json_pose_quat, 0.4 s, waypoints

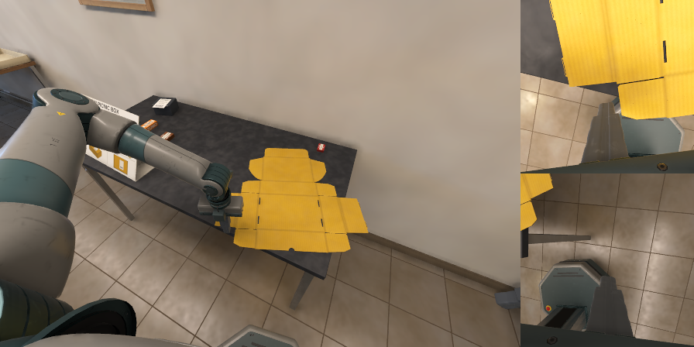R 372 -462 204, 5 20 -98, -21 -96 -20, 0. L 449 228 52, 0 0 -100, 20 -98 0, 0. Base. Head 15 46. Camera 132 20 710, 67 18 -72, 26 -97 0
{"right": {"position": [0.372, -0.462, 0.204], "rotation": [0.102, -0.989, 0.107, -0.014], "gripper": 0.000}, "left": {"position": [0.449, 0.228, 0.052], "rotation": [0.000, 0.995, 0.102, 0.000], "gripper": 0.000}, "base": [0.000, 0.000, 0.000], "head": [0.263, 0.803]}

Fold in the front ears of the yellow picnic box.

{"right": {"position": [0.431, -0.374, 0.086], "rotation": [0.143, -0.986, 0.077, 0.026]}, "head": [0.260, 0.803]}
